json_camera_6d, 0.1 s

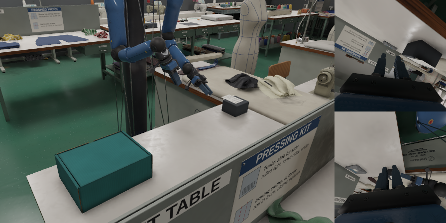R 54 -154 1336, 44 75 49, -50 -24 83, 14. L 249 -114 1537, 51 72 -47, 67 1 74, 26. Base. Camera 724, 3 -89 -46
{"right": {"position": [0.054, -0.154, 1.336], "rotation": [-0.742, 0.612, -0.273, -0.503, -0.240, 0.830], "gripper": 0.014}, "left": {"position": [0.249, -0.114, 1.537], "rotation": [-0.533, 0.698, 0.479, 0.673, 0.006, 0.740], "gripper": 0.026}, "base": [0.000, 0.000, 0.000]}

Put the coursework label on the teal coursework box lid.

{"right": {"position": [0.054, -0.154, 1.336], "rotation": [-0.742, 0.612, -0.273, -0.503, -0.240, 0.830], "gripper": 0.014}, "left": {"position": [0.264, -0.095, 1.543], "rotation": [-0.622, 0.686, 0.376, 0.615, 0.131, 0.777], "gripper": 0.026}, "base": [0.000, 0.000, 0.000]}
